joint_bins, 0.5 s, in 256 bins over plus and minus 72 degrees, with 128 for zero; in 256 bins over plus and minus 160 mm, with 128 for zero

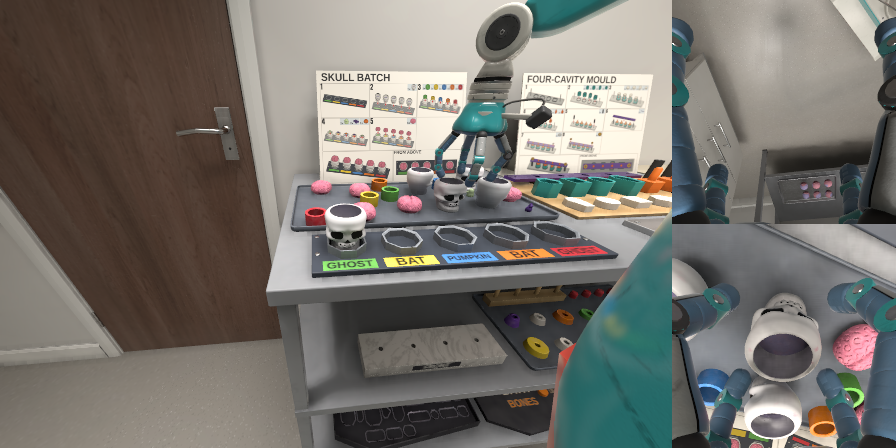R joints 63 113 -83 114 102 -65 -18, 304 -546 88, 0 0 -100, 85 52 0, 74, tips 0 -44 123, 43 0 123, 0 43 123, -44 0 123. L joints 91 88 -69 110 -69 99 -46, 396 370 265, 0 0 -100, 0 -100 0, 126, tips 0 73 123, 73 0 123, 0 -73 123, -73 0 123. Torso joints 473. Base. Head -41 29. Camera 144 -60 214, 66 -58 -48, -66 -75 0

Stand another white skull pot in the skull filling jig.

123 117 126 118 125 134 124 140 128 131 128 125 128 128 128 125 128 131 128 128 128 128 128 128 128 128 128 255 128 128 128 128 128 128 128 128 128 128 128 128 128 128 128 128 128 128
